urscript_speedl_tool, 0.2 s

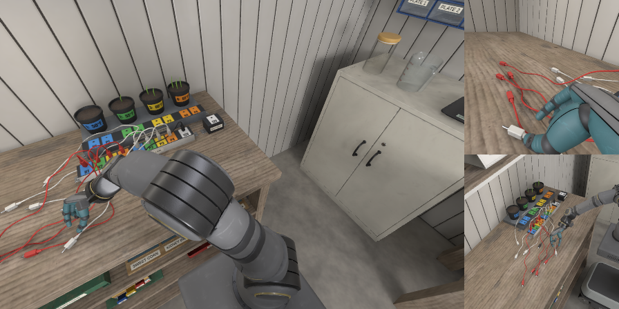R -409 524 215, -26 77 -59, -91 0 41, 14, tips 12 21 104, 13 58 105, 5 37 62. Base. Head -30 49. Camera 571, 0 75 66, 100 0 0

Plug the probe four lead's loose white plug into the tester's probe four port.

speedl(in_tool([0.011, 0.007, 0.090, -0.02, 0.76, 0.03]), a=5)
rq_move(209)
set_thumb([0.000, 0.000, 0.000])
set_index([0.000, 0.000, 0.000])
set_middle([0.000, 0.000, 0.000])
set_base([0.000, 0.000, 0.00])
set_head([0.00, 0.00])
